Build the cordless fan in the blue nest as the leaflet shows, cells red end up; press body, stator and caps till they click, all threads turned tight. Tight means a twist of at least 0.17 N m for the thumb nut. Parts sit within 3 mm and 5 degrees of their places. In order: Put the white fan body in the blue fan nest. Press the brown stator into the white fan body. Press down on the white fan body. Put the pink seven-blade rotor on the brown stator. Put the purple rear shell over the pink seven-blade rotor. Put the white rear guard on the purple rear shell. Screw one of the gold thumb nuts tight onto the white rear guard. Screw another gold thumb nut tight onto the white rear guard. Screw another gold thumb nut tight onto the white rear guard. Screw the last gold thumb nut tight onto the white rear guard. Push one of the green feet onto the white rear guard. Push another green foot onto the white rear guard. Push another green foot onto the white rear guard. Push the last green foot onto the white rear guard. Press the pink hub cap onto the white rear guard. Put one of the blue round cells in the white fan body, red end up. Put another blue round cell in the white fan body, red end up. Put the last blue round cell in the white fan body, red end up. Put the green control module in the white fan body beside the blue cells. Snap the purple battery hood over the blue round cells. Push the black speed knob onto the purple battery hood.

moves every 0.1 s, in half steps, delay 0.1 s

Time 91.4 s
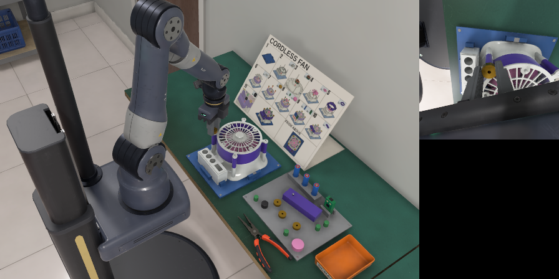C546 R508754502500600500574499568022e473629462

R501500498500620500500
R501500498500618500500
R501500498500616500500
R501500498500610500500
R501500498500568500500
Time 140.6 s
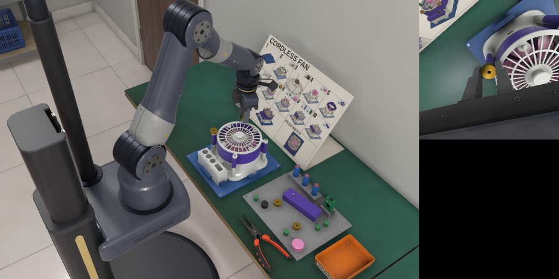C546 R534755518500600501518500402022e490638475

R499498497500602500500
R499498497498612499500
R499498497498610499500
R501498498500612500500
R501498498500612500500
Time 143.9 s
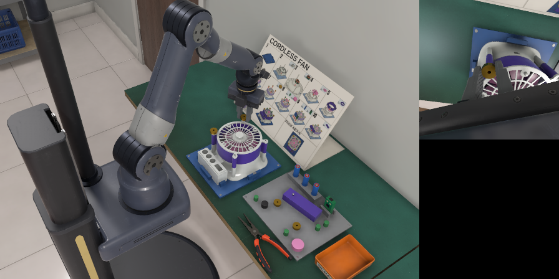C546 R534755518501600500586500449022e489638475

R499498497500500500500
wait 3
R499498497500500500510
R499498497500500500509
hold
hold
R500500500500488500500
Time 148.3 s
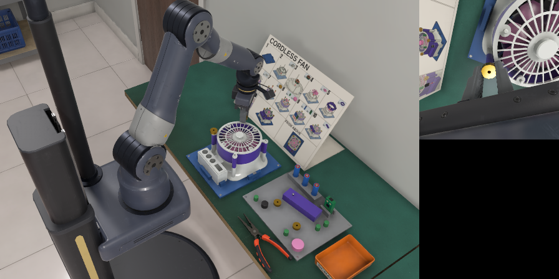C546 R534755518500600501449501414022e489638475

R501500498500612500500
R501500498500612500500
R501500498498612499500
R501500498498612499500
R501500498500612500500
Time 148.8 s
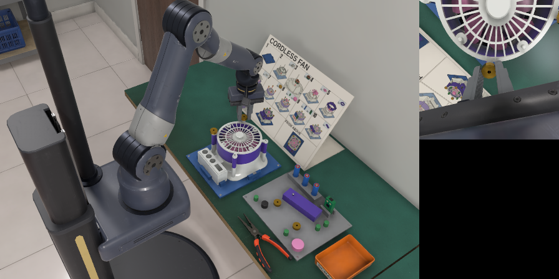C546 R534755518501600500400501502022e489638475

R501500498500612500500
R501500498500612500500
R501500498500612500500
R501500498500612500500
R501500498500612500500
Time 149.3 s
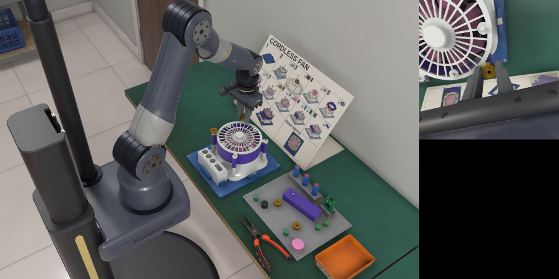C546 R534755518501600500453500588022e489638475

R501500498500612500500
R501498498500612500500
R501498498500612500500
R502498497500614500500
R502498497500612500500
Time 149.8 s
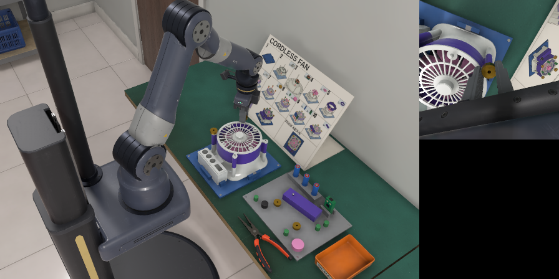C546 R534755518501600500554499584022e489638475

R502498497500612500500
R502498497500612500500
R502498497500612500500
R502498497500612500500
R502498497500612500500
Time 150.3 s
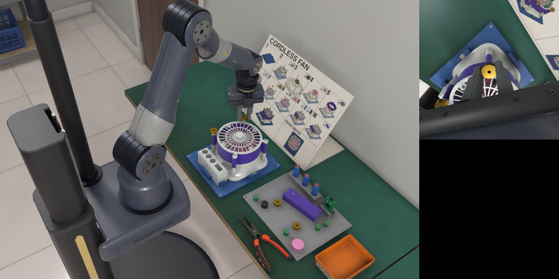C546 R534755518501600500600499494022e489638475

R501498496500600500500
R499498497500560500500
hold
hold
R499498497500500500510
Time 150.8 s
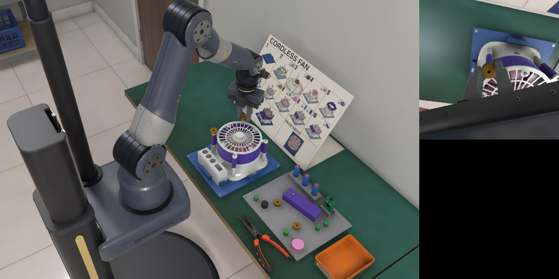C546 R534755518501600500586499449022e489638475

R500498496500500500509
hold
hold
R500500500
R500500500500470500500
R498498499500422500500
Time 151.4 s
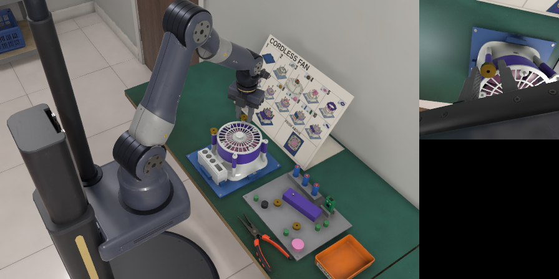C546 R534755518501600500587499451031e490638475

R498498499500392500500
R499500497500386500500
R501500498500386500500
R501498498500384500500
R500498500500384500500
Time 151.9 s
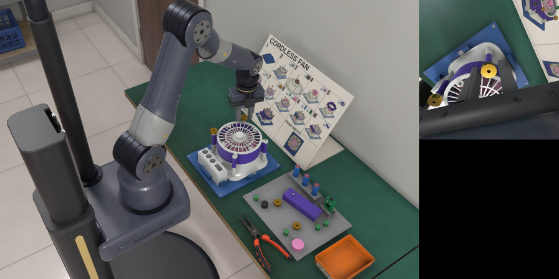C546 R534755518501600500588499548031e489638475

R498498499500384500500
R499500497500386500500
R499500497500386500500
R499498497499386502500
R500498500500386500500
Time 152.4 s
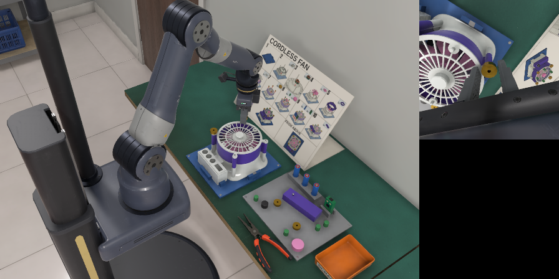C546 R534755518501600500499500600031e489638475

R500500500500384500500
R499500497500384500500
R499498497500384500500
R499498497500386500500
R498498499500386500500
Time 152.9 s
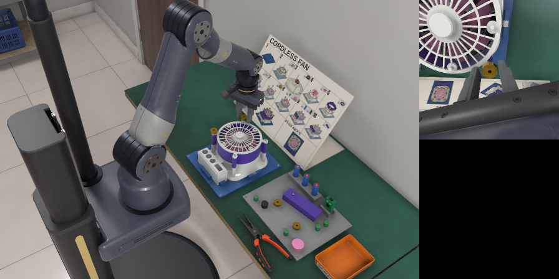C546 R534755518501600500411501545031e489638475

R500500500500384500469
R500500500500416500500
R499498497500462500500
hold
hold
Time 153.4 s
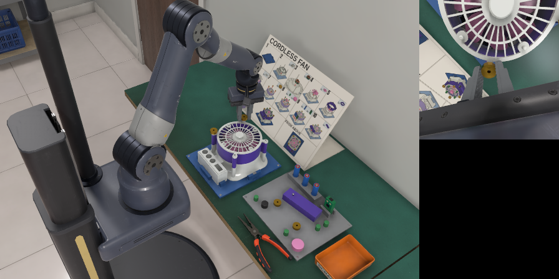C546 R534755518501600500403501475022e489638475

R501498498500528500500
R501498498500570500500
R501498498500596500500
R501498498500604500500
R501498498500604500500
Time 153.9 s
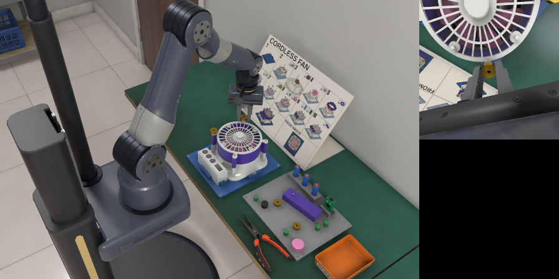C546 R534755518501600500404501528022e489638475

R501498498500602500500
R501498498500602500500
R499498497500604500500
R499498497500604500500
R499498497500604500500
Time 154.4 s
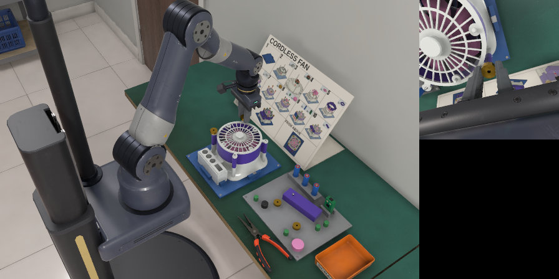C546 R534755518501600500468500595022e489638475

R501498498500604500500
R501498498500602500500
R501498498500604500500
R501498498500604500500
R501498498500596500500
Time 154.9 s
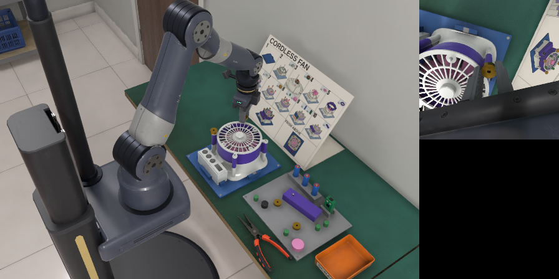C546 R534755518501600500561499579022e490638475

R501498498500584500500
R501498498500576500500
R501498498500574500500
R501498498500556500500
R501498498500526500500
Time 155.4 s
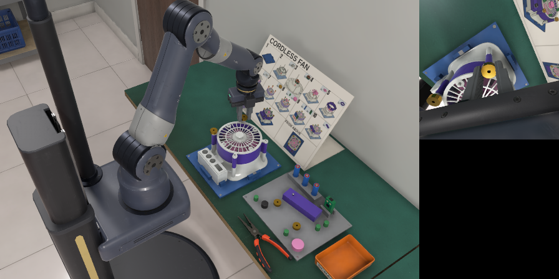C546 R534755518500600500598500518022e490638475

hold
hold
R501498498500502500510
R499498497500502500508
R499500497
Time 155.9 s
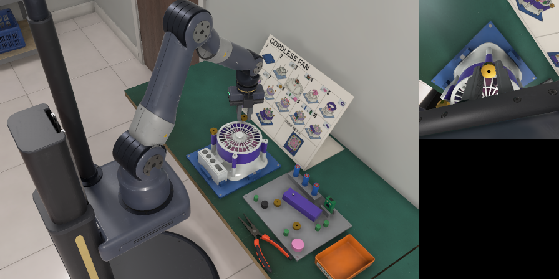C546 R534755518500600500599500511030e490638475

hold
hold
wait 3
R498488499
R500474496
R505466482
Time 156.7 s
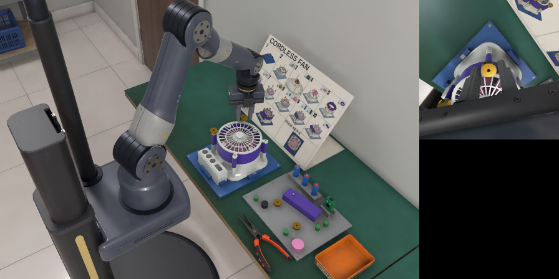C546 R534752518500600500599500511030e489637474

R510466466500494500504
R514476457500466500500
R517488452500434500500
R521498435500416500500
R527500418500410500500
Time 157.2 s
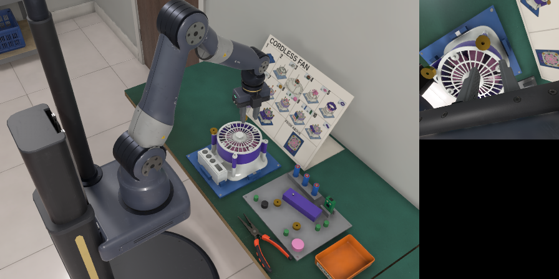C546 R538747505500600500586500551034e487634466

R531500413500408500500
R528502416500410500500
R525504421500418500500
R527506422501426498500
R527518418498434499500
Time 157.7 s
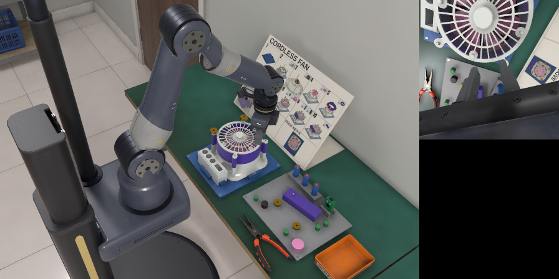C546 R546748483500600501524499597034e489633457

R529530414498436499500
R528540420500428500500
R525544425500418500500
R524548427499416497500
R524550427499418497500
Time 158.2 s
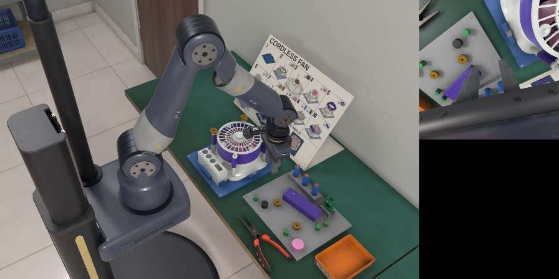C546 R554759461500600501456499590034e499636450

R521546438498426499500
R518538450498438499500
R512532463498462499500
R507528474
R504518486
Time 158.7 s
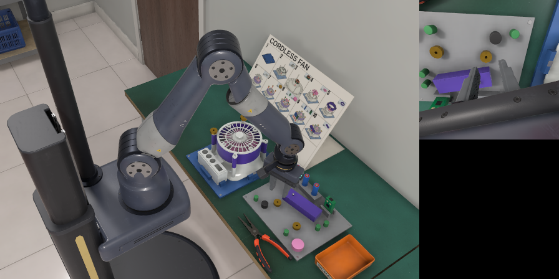C546 R558770448500600500421500561034e509642445

hold
R498498499500500500500
R498498499
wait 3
R499500502
hold
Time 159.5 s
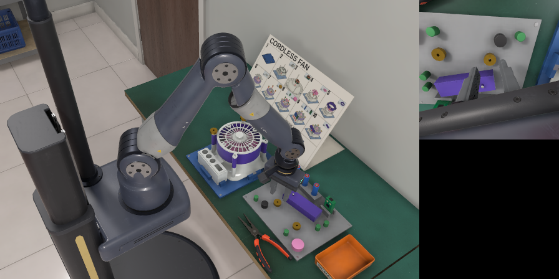C546 R558771448500600500421500561034e510643445

hold
hold
R497514501500496500500
R497530501500492500500
R498536499
R498536499
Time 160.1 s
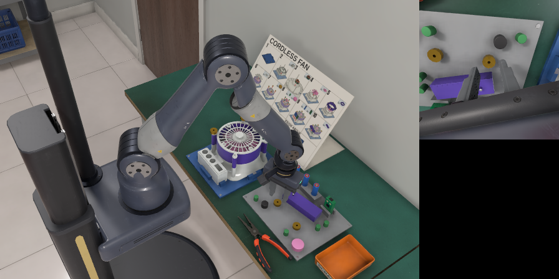C546 R558775448500600500419500558034e514646445

R498532499501498498500
R500526500
R498514499
hold
hold
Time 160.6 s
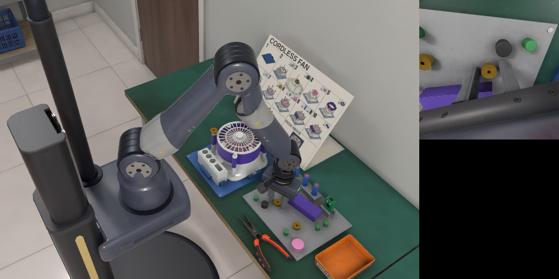C546 R558782448501600501418500557034e518649445

R500500500500500500466
hold
hold
R498498499
hold
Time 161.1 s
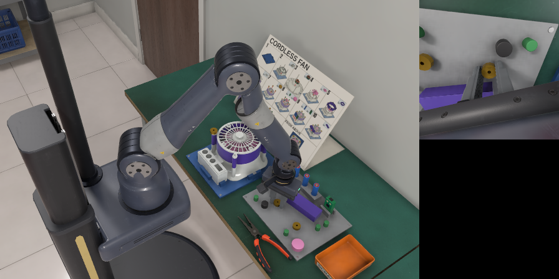C546 R558782448501600500418500557022e518649446

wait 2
R500488500
R499472502
R498454506
R496440514500496500500
R493440529500478500500
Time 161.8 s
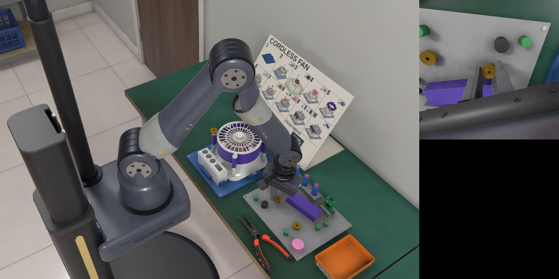C546 R558775449501600500418501557022e511644446

R491448539500454500500
R493460541500428500500
R494470539500408500500
R493468548500400500500
R489462557500400500500
